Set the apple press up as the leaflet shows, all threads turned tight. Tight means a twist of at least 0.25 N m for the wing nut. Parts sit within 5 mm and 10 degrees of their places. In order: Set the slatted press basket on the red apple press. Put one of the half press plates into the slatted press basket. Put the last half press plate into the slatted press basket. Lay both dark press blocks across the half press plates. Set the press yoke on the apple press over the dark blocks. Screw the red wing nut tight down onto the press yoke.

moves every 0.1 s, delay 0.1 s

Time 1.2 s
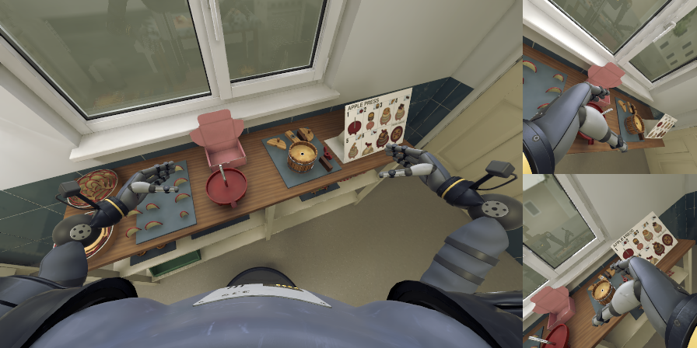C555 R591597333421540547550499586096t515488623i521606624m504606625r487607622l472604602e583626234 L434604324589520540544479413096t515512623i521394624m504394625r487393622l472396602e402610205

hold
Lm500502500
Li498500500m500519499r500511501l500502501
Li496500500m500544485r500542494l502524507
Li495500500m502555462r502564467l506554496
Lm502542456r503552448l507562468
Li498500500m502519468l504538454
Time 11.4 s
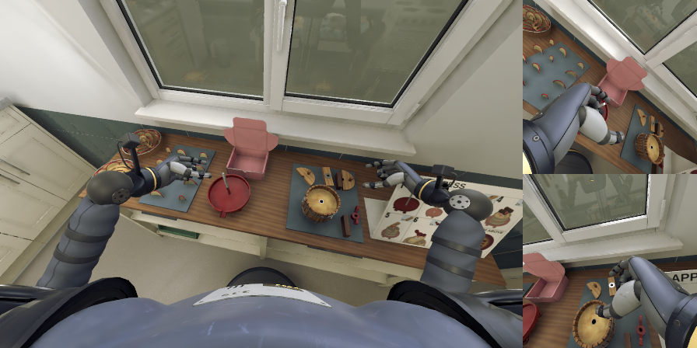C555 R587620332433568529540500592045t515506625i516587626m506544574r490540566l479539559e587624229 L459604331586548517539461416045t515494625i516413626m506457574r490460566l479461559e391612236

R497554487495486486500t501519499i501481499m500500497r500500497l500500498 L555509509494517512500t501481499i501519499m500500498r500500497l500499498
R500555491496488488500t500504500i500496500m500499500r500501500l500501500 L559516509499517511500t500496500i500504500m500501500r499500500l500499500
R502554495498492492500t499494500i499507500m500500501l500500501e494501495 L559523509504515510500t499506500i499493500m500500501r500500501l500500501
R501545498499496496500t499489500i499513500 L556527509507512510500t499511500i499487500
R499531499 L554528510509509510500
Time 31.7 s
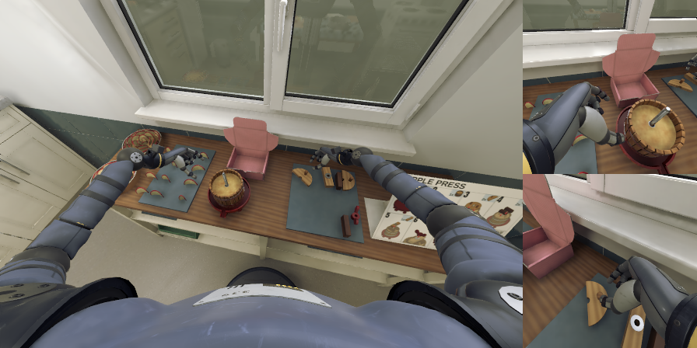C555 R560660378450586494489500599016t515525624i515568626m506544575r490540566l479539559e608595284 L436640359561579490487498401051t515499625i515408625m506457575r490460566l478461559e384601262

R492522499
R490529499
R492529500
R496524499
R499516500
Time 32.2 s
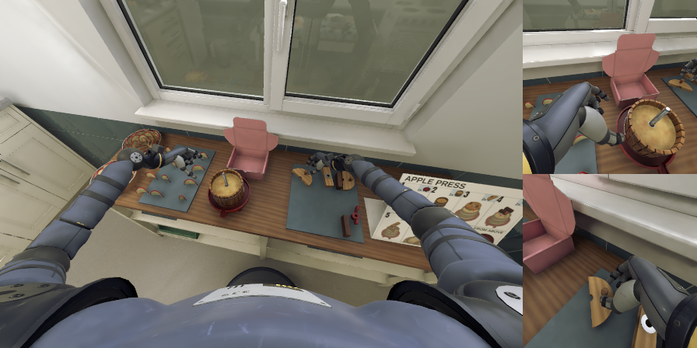C555 R557671378450586494489500599016t515525624i515568626m506544575r490540566l479539559e601600285 L436640359561579490487498401051t515499625i515408625m506457575r490460566l478461559e383601262

R501507500
hold
hold
hold
Rt500504500i500495500
Ri500494500
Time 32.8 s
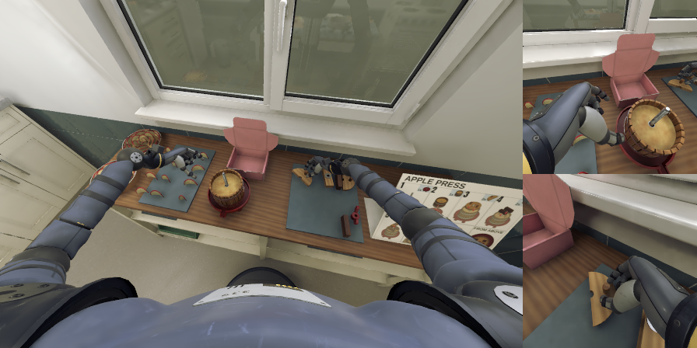C555 R557676378450586495489500599016t515525624i515568626m506544575r490540566l479539559e598603285 L436640359561579490487498401051t515499625i515408625m506457575r490460566l478461559e383601262

Rt500504501i500494500
Rt500504500i501494499
Rt500504500i501494500
Rt500505500i501494500
Rt500501500i500499500
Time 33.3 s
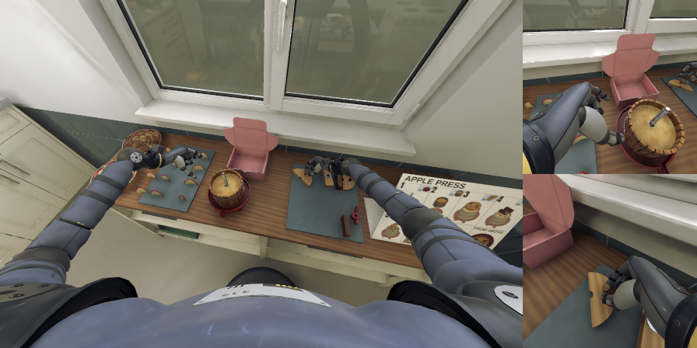C555 R557676378450587495489500599007t515531625i516560626m506544575r490540566l479539559e598603285 L436640359561579490487498401051t515499625i515408625m506457575r490460566l478461559e383601262

R500500500t501508498i501493497m500500498r500500499l500500499
Rt501516495i502486494m500500497r500500497l501500497
Rt502520493i503481492
R499498500m500500497r500500497
R499489500t502520493i504481493m500500497r500500497l501500498
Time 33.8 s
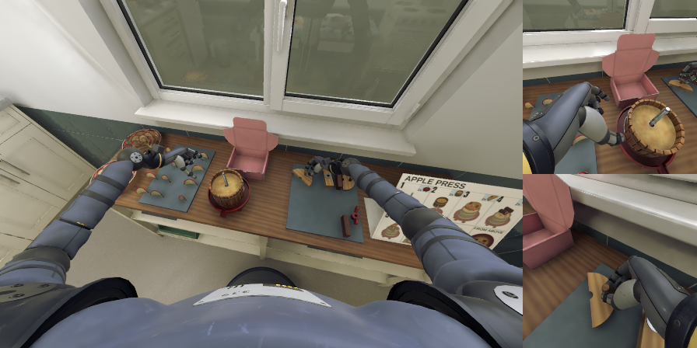C555 R557676378450587495489500599004t515533624i516558625m506544572r490540563l479539557e598603285 L436640359561579490487498401051t515499625i515408625m506457575r490460566l478461559e383601262

R499479500m500500497l500500498
R493468497i503481492m500500497r500500497l500500498e522482498
R485458493499502501500m500500497r500500497l500500498
R477450489499503502500
R472446486499504502500t507519493i500481492m500500497r500501497l500501498
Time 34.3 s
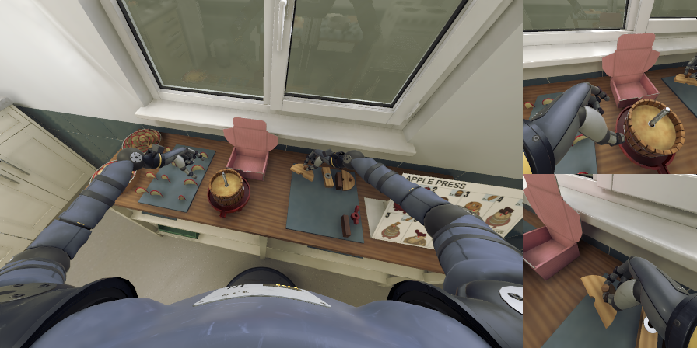C555 R552660376450586495491500600003t512534624i519558625m507544567r490540559l479539554e607595284 L436640359561579490487498401051t515499625i515408625m506457575r490460566l478461559e383601262

R467447483498506501500
R462451480498508501500t508519493m500500497
R457457478499511500500
R452465475500515499500m500501498r499501499l500501499
R446476473502518498500
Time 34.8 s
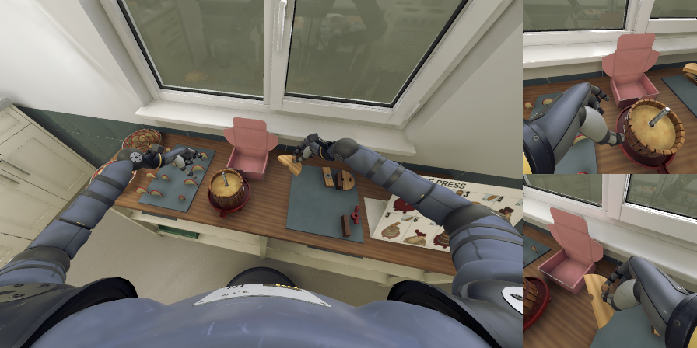C555 R532634366449586502507502600003t515533624i518558626m507544564r491541557l479540552e612590282 L436639359561579490487498401051t515499625i515408625m506457575r490460566l478461559e383601262

R442485473503520498500
R439496476504521498500
R437505479504521499500
R437513480502520500500e426531508
R439519480499518501500e427523503
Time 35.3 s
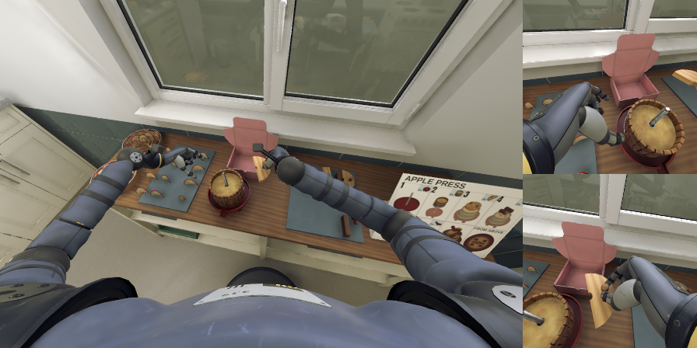C555 R501630354457587525543496590004t516533624i518558626m507545563r490542556l478541551e587608287 L436639359561579490487498401051t515499625i515408625m506457575r490460566l478461559e383601262

R444521480498516502500e433517497
R451520482497513502500e441511494
R464516489498508501500
R476511497
R488506500
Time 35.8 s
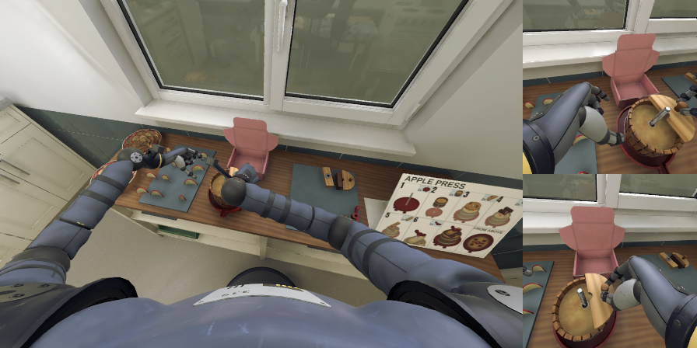C555 R477639346461586532563499578004t517533624i518558626m507545563r490542556l478541551e555617286 L436640359561579490487498401051t515499625i515408625m506457575r490460566l478461559e384601262

hold
R501500500
hold
hold
R500501500499502500500
